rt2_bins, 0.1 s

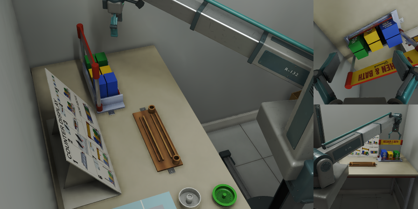R 515 704 1144, 0 0 -100, -97 24 0, 96. Base. Camera -703 764 1963, 69 -13 -71, -15 -99 4

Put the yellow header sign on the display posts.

0 129 120 126 128 128 147 0 128 128 128
